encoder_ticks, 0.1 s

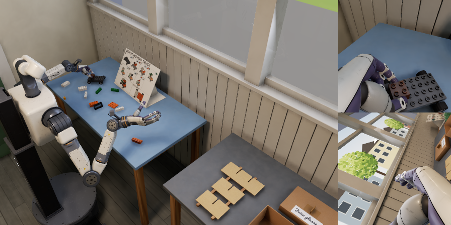R joints 1 28 22 137 -26 -52 141, 480 -471 367, 93 -1 36, -2 -100 1, 96, tips 15 -12 123, 21 106 124, 4 106 125, -13 107 122, -28 104 102. L joints 18 57 -10 87 51 -48 60, 629 480 53, 40 -45 -80, -74 -67 0, 14, tips 19 -27 124, 17 -67 125, 7 -45 63, -10 -43 56, -22 -42 51. Torso joints 579. Base. Camera -291 -1488 1410, 51 57 -65, 74 -67 -2
2062,2363,2295,3607,1748,1452,3647,96,15,-12,123,21,106,124,4,106,125,-13,107,122,-28,104,102,2255,2697,1930,3042,2628,1499,2736,14,19,-27,124,17,-67,125,7,-45,63,-10,-43,56,-22,-42,51,579,0,0,2048

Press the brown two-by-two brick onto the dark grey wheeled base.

2063,2363,2293,3607,1747,1451,3646,96,15,-12,123,21,106,124,4,106,125,-13,107,122,-28,104,102,2255,2696,1929,3039,2629,1499,2734,0,21,-59,111,21,-35,111,7,-44,63,-11,-43,56,-21,-41,51,579,0,0,2048
